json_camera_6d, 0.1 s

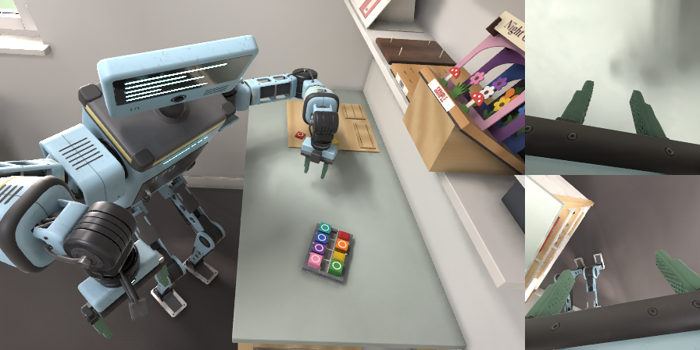R -227 231 586, -5 72 70, -62 52 -58, 110. L 184 -11 1148, -4 72 69, 90 32 -28, 50. Base. Camera 856, 5 -72 -70
{"right": {"position": [-0.227, 0.231, 0.586], "rotation": [0.779, 0.465, -0.420, -0.625, 0.521, -0.581], "gripper": 0.110}, "left": {"position": [0.184, -0.011, 1.148], "rotation": [0.426, -0.611, 0.667, 0.904, 0.322, -0.283], "gripper": 0.050}, "base": [0.000, 0.000, 0.000]}

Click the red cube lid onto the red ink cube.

{"right": {"position": [-0.227, 0.231, 0.586], "rotation": [0.779, 0.465, -0.420, -0.625, 0.520, -0.582], "gripper": 0.110}, "left": {"position": [0.181, -0.046, 1.186], "rotation": [0.447, -0.610, 0.654, 0.894, 0.337, -0.296], "gripper": 0.050}, "base": [0.000, 0.000, 0.000]}
